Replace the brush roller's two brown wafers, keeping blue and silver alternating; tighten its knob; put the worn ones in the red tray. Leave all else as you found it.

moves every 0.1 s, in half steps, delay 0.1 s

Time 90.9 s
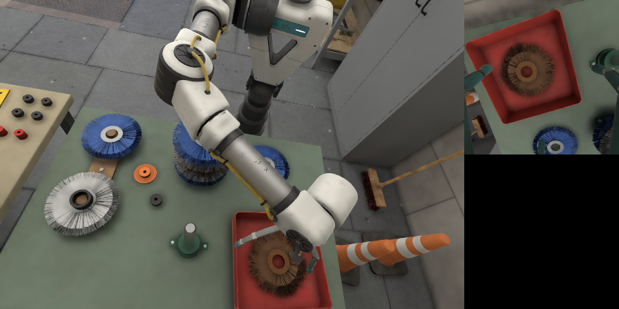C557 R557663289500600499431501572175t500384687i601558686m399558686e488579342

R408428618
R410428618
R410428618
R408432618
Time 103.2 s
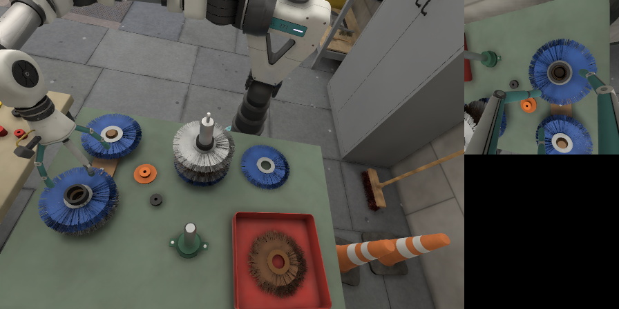C557 R429655324526595481424532556119t500495695i584548699m416548700e411585427

R558478583471470448500
R558478581473470447500
R558480579475470445500
R560482579477470443500
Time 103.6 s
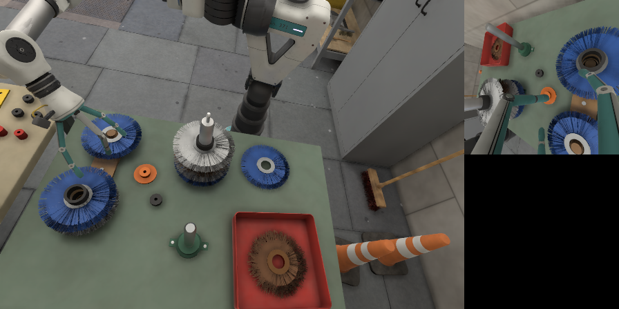C557 R440651337555579473429561535124t500512691i584548699m416548700e411588446

R566488577477472441500
R574494576479478439500
R584504572481486437500
R599516571481496437500
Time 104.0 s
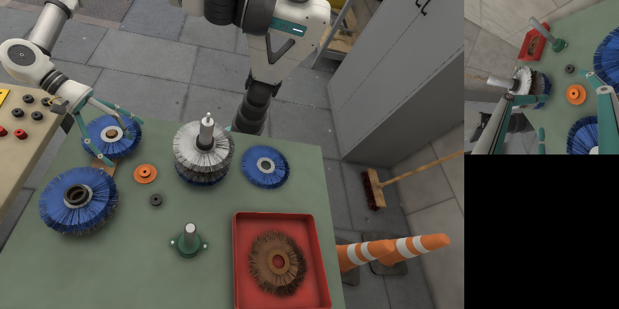C557 R453647350581553476449585515124t500512691i584548699m416548700e412589455

R605524563483504439500
R605528555483508445500
R598524535486508457500
R591516513491506474500
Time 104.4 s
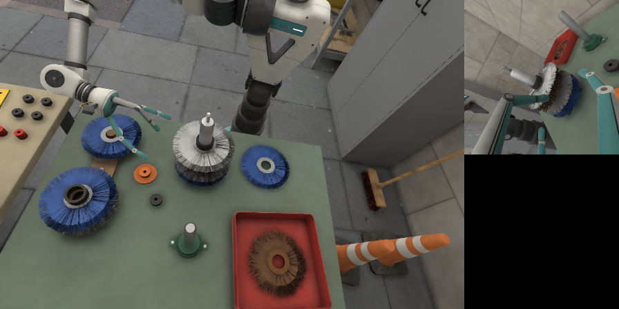C557 R470649361594519473482598505124t500512691i584548699m416548700e413589459

R586506494
R585500484498502494500
R579498480500500498500
R569498481
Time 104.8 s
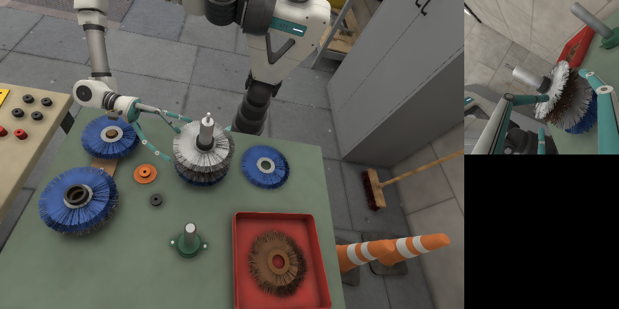C557 R484650361595506470494600502124t500512691i584548699m416548700e412591456

R551498487
R530498494
R514498497
hold
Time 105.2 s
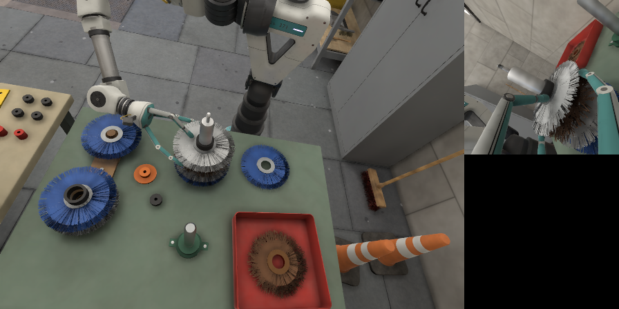C557 R493650358595506470494600502124t500512691i584548699m416548700e412592453

hold
hold
Rt500513492i495497500m504498500
Rt500523484i489493502m511494502
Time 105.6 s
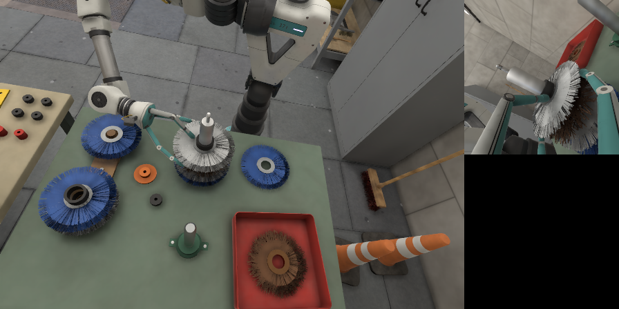C557 R494650358595506470494600502124t500513691i583548699m417548700e412592453

Rt500523484i488493502m511494502
R502498502t500521482i487493502m512493502
Rt500521482i486491502m512492502
Rt500520481i484488502m514488502
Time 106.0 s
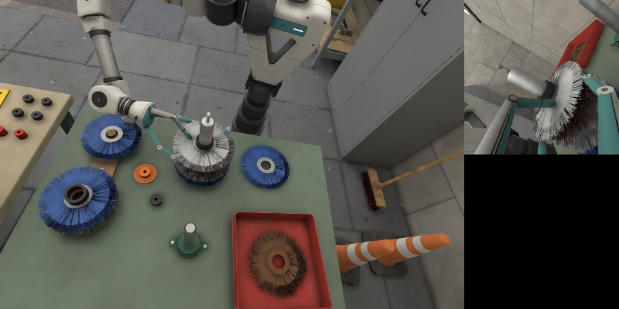C557 R494649358595506470495600502117t500528681i571543701m428544701e412592453

Rt500520482i482483503m516484503
Rt500520482i480478503m518480503
Ri480475503m521476503
Ri481475503
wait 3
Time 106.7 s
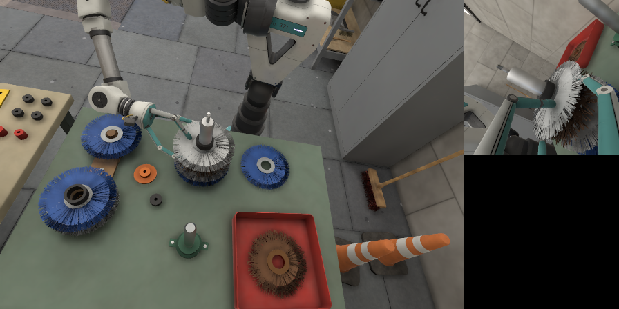C557 R494650358595506470494600502108t500527681i567540701m434540701e412592453

R502480500500498500500
R504460498500494500500
R504434492500484500500
R503418488500476500500
R503408484500470500500
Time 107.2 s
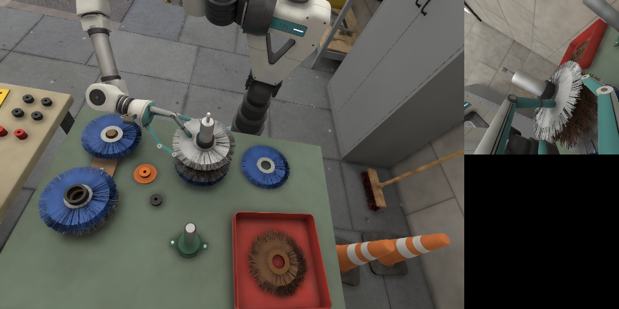C557 R494645358596506473494600502108t500527680i566540701m434541701e412592453

R503404482500468500500
R503402482498466500500
R503402482498466500500
R505404484500466498500
